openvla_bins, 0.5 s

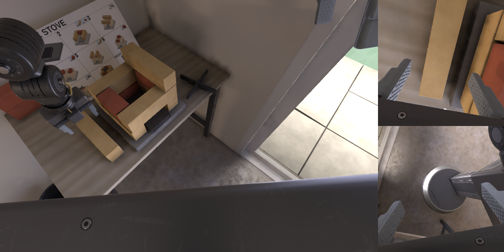R 193 -130 223, 23 77 60, -18 64 -75, 110. L -345 -16 572, -12 37 92, 67 -66 35, 82. Base. Camera 1380, 0 -48 -88

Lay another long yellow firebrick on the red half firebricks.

128 128 128 128 128 128 255 128 132 136 128 128 128 190 128 128 128
